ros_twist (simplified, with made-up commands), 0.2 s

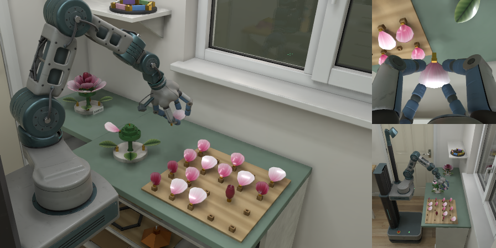R 587 43 183, 51 -13 -85, 76 53 38, 50, tips 0 -33 158, 34 0 157, 0 36 157, -36 0 157. Base. Camera -369 -664 771, 73 51 -47, 59 -81 4

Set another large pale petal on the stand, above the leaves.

twist: {linear: {x: -0.100, y: 0.248, z: 0.037}, angular: {x: -0.03, y: 0.01, z: -0.38}}
gripper: {position: 0.035}
thumb: {thumb_x: 0.000, thumb_y: 0.000, thumb_z: 0.000}
index: {index_x: 0.000, index_y: 0.000, index_z: 0.000}
middle: {middle_x: 0.000, middle_y: 0.000, middle_z: 0.000}
ring: {ring_x: 0.000, ring_y: 0.000, ring_z: 0.000}
cmd_vel: {linear: {x: 0.000, y: 0.000}, angular: {z: 0.00}}
